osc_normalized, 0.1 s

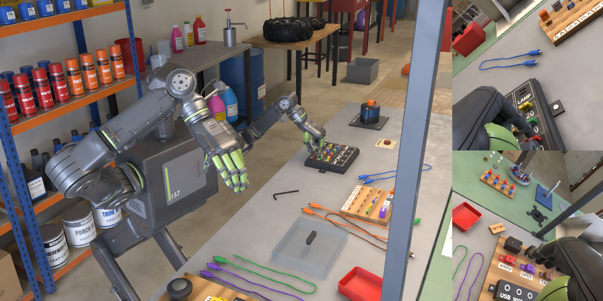R 419 -143 1185, 0 0 -100, 100 0 0, 96, tips 15 -12 123, 21 106 124, 4 106 125, -13 107 122, -28 104 102. L 205 539 907, 4 1 -100, -95 -30 -4, 0, tips 15 -40 124, 16 -56 126, 6 -45 63, -10 -43 56, -22 -42 51. Base. Camera 1055 -758 1676, -64 63 -44, 72 69 -5

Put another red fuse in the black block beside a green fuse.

[0.001, 0.004, 0.000, 0.000, 0.000, 0.000, -1.00, 0.000, 0.000, 0.000, 0.000, 0.000, 0.000, 0.000, 0.000, 0.000, 0.000, 0.000, 0.000, 0.000, 0.000, 0.000, 0.002, 0.002, 0.005, 0.000, 0.000, 0.000, 0.99, -0.001, 0.016, 0.001, -0.004, -0.014, -0.002, 0.000, 0.000, 0.007, 0.000, 0.004, 0.007, 0.000, 0.000, 0.000, 0.000, 0.000, 0.000]
